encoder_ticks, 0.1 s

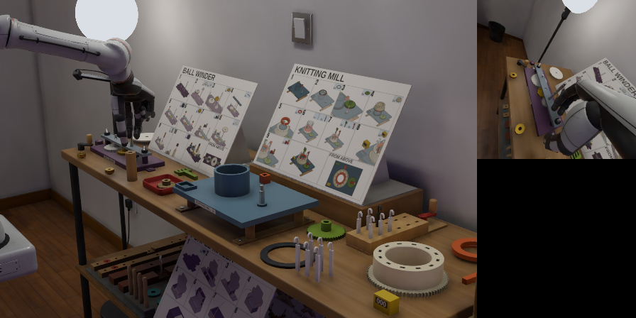R joints 7 -6 113 19 64 -87, 544 60 112, 0 0 -100, 70 72 0, 57, tips 21 25 177, 33 104 178, 9 104 178, -14 57 94, -30 55 84. Torso joints 289. Base. Camera -296 -1737 638, 54 79 -30, 82 -57 -2
2128,1984,3328,2262,2773,1059,57,21,25,177,33,104,178,9,104,178,-14,57,94,-30,55,84,289,0,0,2048

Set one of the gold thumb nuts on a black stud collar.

2129,1954,3366,2267,2771,1048,42,21,35,177,33,98,178,9,98,178,-14,57,94,-30,55,84,289,0,0,2048
